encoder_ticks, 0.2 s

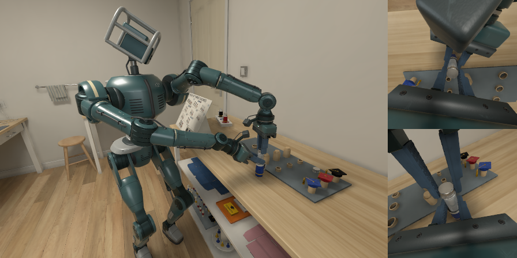R joints 74 -13 -103 54 -148 21 -121, 572 261 82, 55 68 -48, 77 -64 -2, 24. L joints 112 -21 136 69 -126 -66 -158, 574 263 132, 0 0 -100, -81 59 0, 26. Torso joints 358. Base. Camera 881 -393 484, -70 62 -34, 68 73 -5
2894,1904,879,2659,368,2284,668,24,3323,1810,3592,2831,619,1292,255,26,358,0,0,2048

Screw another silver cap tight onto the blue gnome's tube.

2894,1904,878,2659,368,2284,668,16,3323,1810,3592,2831,619,1291,255,41,358,0,0,2048
